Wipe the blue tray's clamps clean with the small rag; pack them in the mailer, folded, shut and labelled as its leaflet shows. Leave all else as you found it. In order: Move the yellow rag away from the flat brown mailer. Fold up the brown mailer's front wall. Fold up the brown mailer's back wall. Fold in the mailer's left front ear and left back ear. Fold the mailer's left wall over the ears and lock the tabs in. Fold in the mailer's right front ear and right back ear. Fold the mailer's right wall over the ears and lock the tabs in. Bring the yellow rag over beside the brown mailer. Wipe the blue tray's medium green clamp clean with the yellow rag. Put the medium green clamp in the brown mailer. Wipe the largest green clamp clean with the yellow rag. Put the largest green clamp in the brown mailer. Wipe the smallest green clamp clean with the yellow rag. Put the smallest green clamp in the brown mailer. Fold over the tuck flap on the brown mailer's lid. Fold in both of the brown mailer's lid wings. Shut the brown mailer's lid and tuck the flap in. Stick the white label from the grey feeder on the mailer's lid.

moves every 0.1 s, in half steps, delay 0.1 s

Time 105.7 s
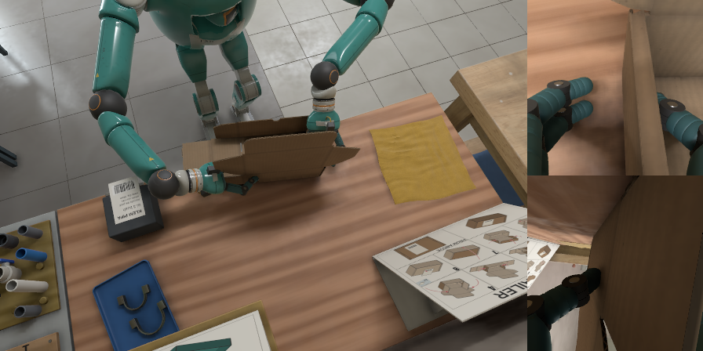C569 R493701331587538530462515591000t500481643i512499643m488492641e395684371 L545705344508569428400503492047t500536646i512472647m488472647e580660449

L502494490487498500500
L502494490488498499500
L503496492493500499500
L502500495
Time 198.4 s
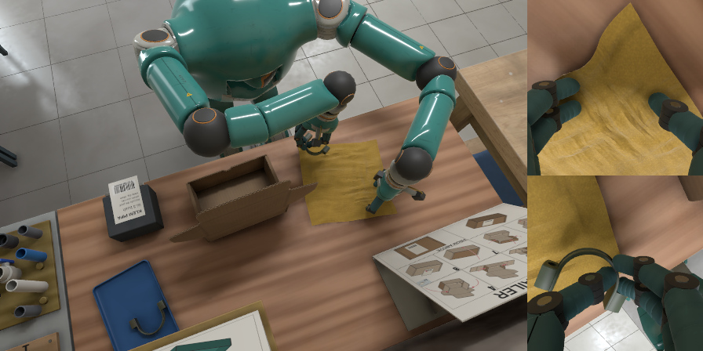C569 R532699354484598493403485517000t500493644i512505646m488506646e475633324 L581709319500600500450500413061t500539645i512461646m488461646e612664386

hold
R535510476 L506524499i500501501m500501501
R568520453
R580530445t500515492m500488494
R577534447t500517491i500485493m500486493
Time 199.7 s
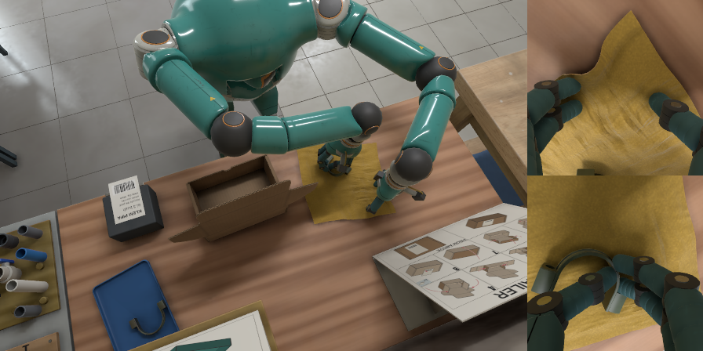C569 R547710343485599493402486517000t500493644i512505646m488506646e486643329 L581708319500600500450500413060t500539646i512462647m488462647e611663385

R482492513t500521489i500482491m500486493
R545480469
R580486445t500517491i500484492m500487494 Lt500500499
R578506446t500514493i500486494m500488495 Lm500501500
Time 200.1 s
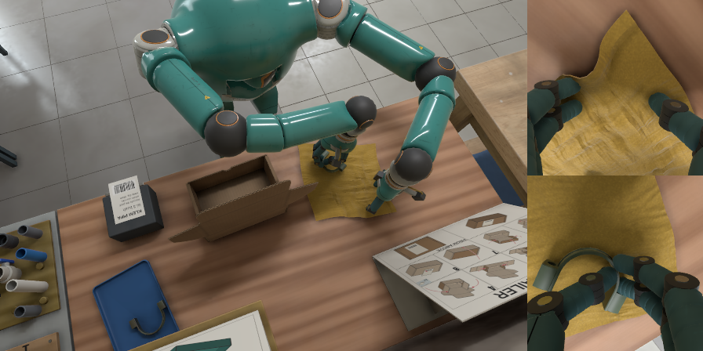C569 R547707343484598493403485517000t500494644i512506646m488506646e484640328 L581708319500600500450501413060t500539646i512462647m488462647e611664385

R548520466t500516491i500485492m500487493
R513524489t500519490i500483491m500485492 Li500500501
R469516519t500517491i500484492m500486493 Li500500501m500500501
R434508543t500514493i500487494m500488495 Lt500500501
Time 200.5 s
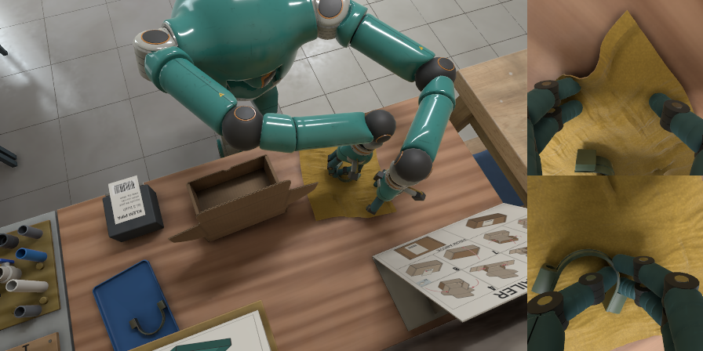C569 R555710338484598493403485517000t500494644i512505646m488506646e491644334 L582709319501600501450501413060t500539645i512463647m488462647e611664385

R417510554t500516491i500485492m500486493 Li500499500
R417510554t500519490i500483492m500485493 Lt500500501
R446510535t500520489i500482491m500485492
hold
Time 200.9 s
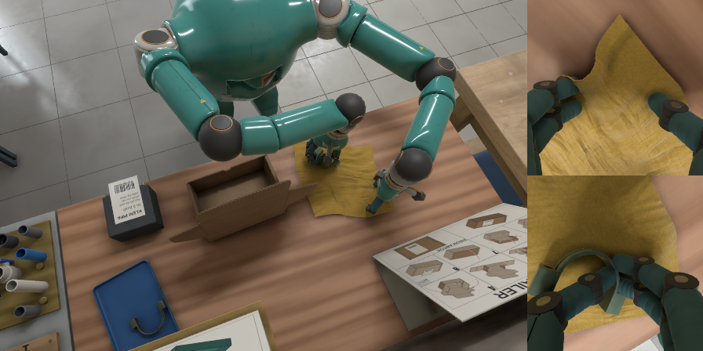C569 R539710349485599492402487517000t500493644i512506647m488505646e481640326 L581709319500600500450500413060t500539645i512462646m488462647e611664385

hold
Lt500501501
Li500500501
R505506496
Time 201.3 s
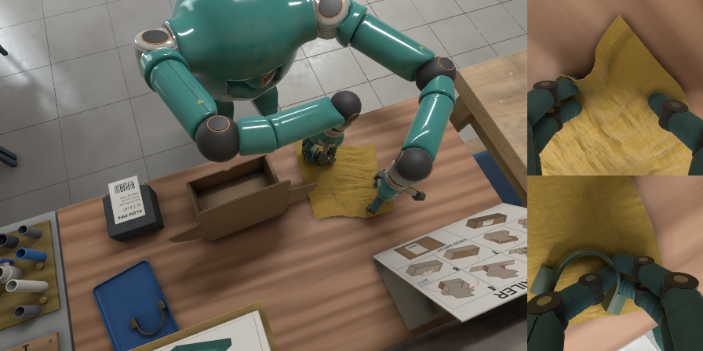C569 R538710349484599493402486517000t500494644i512506647m488506646e480640325 L581709319500600500450500413060t500539646i512462646m488462647e611664386

R533490477 Lm500499500
R567476454
R584486444t500517491i500485492m500486493
R578506446t500514493i500487494m500488495 Li500500501
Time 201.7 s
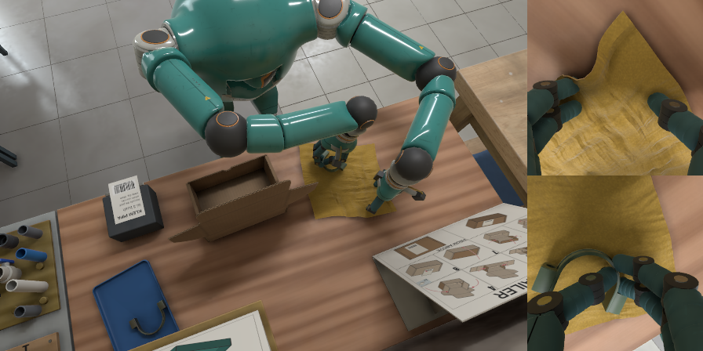C569 R547707343484598494403485517000t500494644i512505647m488506646e484640328 L581709319500600500450500413060t500538646i512462646m488462646e611664386

R548520466t500516491i500485492m500486493 Lt500502500m500500501
R511524490t500519490i500484492m500485493
R469518519t500518491i500485492
R436508542t500513493i500488494m500489494
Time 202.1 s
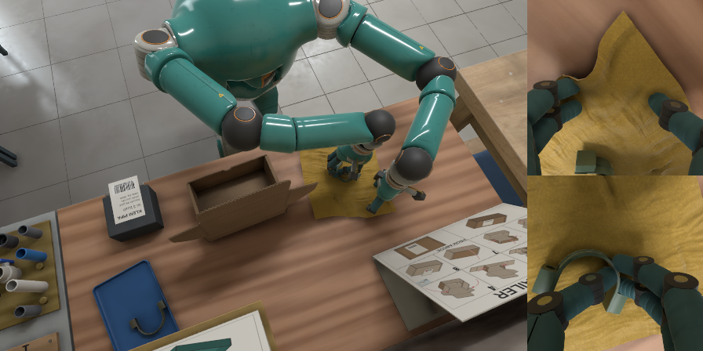C569 R554710338484598493403485517000t500494644i512505647m488506646e491645334 L582709319500600500450500413060t500539645i512462646m488462646e611664386

R419508553t500515492i500486493m500487493e444478458 Le503512505
R419508553t500517490i500485492m500485492e449480469 Le503504505
R446508535t500520489i500483491m500484492
R479508512
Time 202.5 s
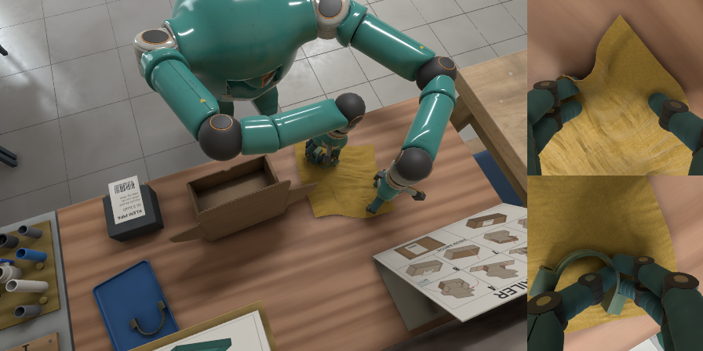C569 R539710349485599492402486517000t500493644i512505646m488506645e481640326 L581709319500600500450500413060t500539645i512462646m488462646e611663386

hold
hold
R535490476
R569476451 Lt500502501i500499502
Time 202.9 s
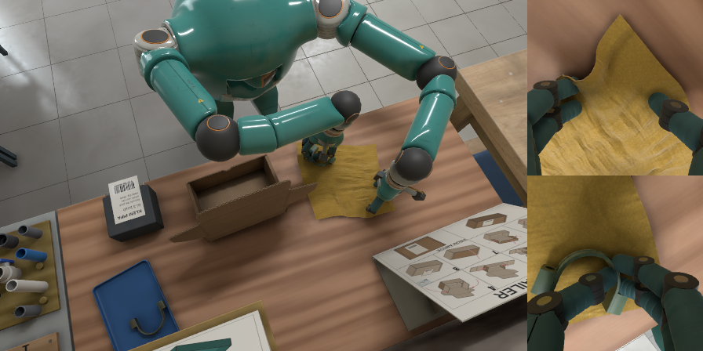C569 R541709348484598493403485517000t500494643i512505646m488506646e481640326 L582709319500600500450500413060t500539645i512462646m488462646e611663386

R583486442t500517491i500485492m500485493
R578506446t500518490i500484492
R550520465t500519489i500483491m500484492
R513524489 Li500499501
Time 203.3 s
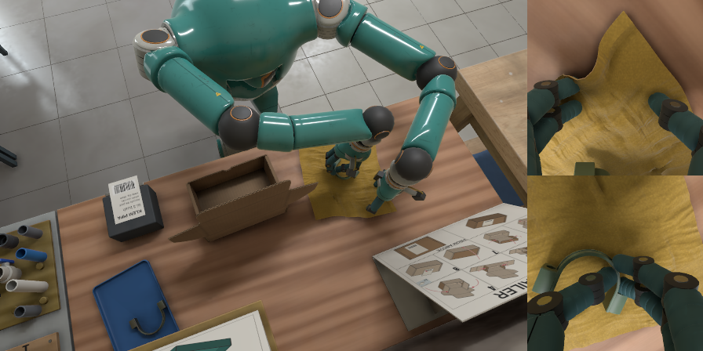C569 R555708338483598494403485517000t500494644i512505646m488506646e490643333 L582708318500600500450500413060t500539646i512462647m488462647e611663386

R469518519t500517491i500485493m500485493
R434508543t500513494i500489495m500488495
R418508556t500515493i500487494m500487494 Lt500502500m500499501
R419508553t500517491i500485492m500485493
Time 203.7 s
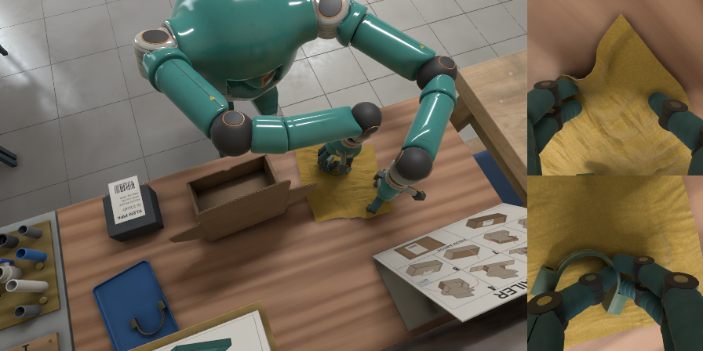C569 R546710344484598493402486517000t500494644i512506647m488506646e486642329 L582708319500600500450500413060t500539646i512462647m488462647e611663386

R450508533t500520489i500483491m500484492
R481508511
hold
hold
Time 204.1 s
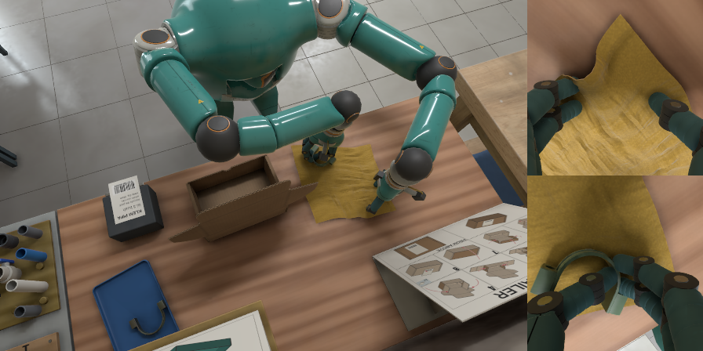C569 R538710349485599493402486517000t500494644i512506647m488506646e480640325 L582709319500600500450500413060t500539646i512462647m488462647e611663386

R532490475 Lt500502500
R569478451
R586486443t500517491i500485492m500485492
R578506446t500518490i500484492m500484492 Lt500502500
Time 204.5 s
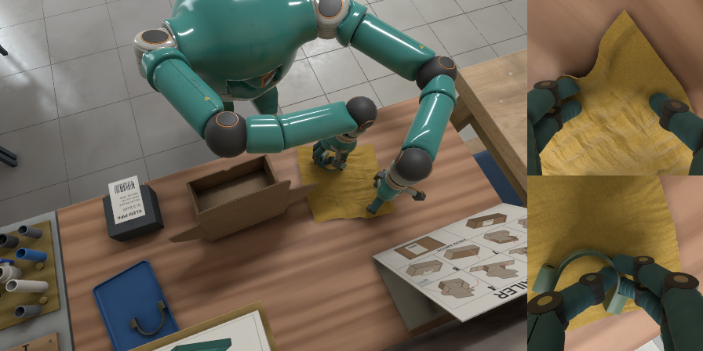C569 R547707343483598494403485517000t500494644i512506647m488506646e484641328 L582709318500600500450500413061t500540645i512462647m488462647e611663386

R548520466t500519489i500483491m500483491
R512524492
R470516521t500517491i500485492m500485492 Li500498501
R436508542t500513494i500488495m500488495
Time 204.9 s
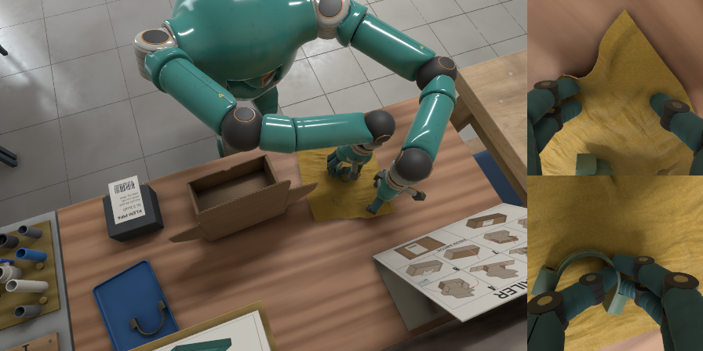C569 R554710338484598493403485517000t500494643i512506647m488506646e491645334 L582709318500600500450500413061t500540645i512462647m488462647e611663385

R419508553t500515492i500487493m500486493e444478458 Le504512507
R419510553t500517491i500484492m500485493e450482466 L504524500t500501501
R448508534t500519489i500483491m500483491e468490480
R479508512 Lt500500501
